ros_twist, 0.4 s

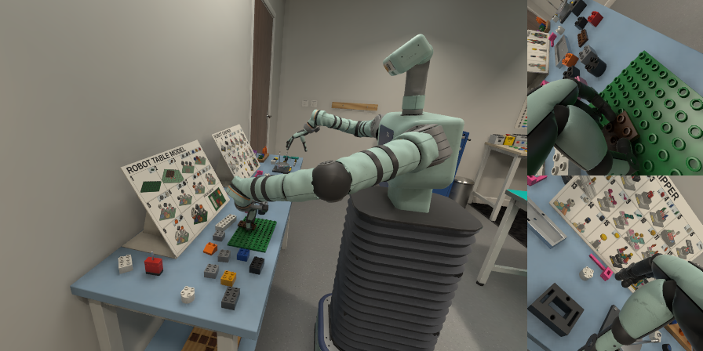R 440 -372 182, 0 0 -100, 100 0 0, 81, tips 13 -10 103, 18 89 104, 3 90 105. L 537 205 14, -2 3 -100, -3 100 3, 15, tips 14 -19 91, 15 -57 91, 6 -38 54. Base. Camera 352 948 483, 19 -92 -33, -98 -21 5

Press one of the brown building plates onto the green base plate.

right_twist: {linear: {x: 0.000, y: 0.000, z: 0.000}, angular: {x: 0.00, y: 0.00, z: 0.00}}
right_gripper: {position: 0.081}
right_thumb: {thumb_x: 0.000, thumb_y: 0.000, thumb_z: 0.000}
right_index: {index_x: 0.000, index_y: 0.000, index_z: 0.000}
right_middle: {middle_x: 0.000, middle_y: 0.000, middle_z: 0.000}
left_twist: {linear: {x: 0.001, y: 0.004, z: -0.005}, angular: {x: 0.00, y: 0.00, z: 0.00}}
left_gripper: {position: 0.001}
left_thumb: {thumb_x: 0.000, thumb_y: 0.000, thumb_z: 0.000}
left_index: {index_x: 0.000, index_y: 0.000, index_z: 0.000}
left_middle: {middle_x: 0.000, middle_y: 0.000, middle_z: 0.000}
cmd_vel: {linear: {x: 0.000, y: 0.000}, angular: {z: 0.000}}
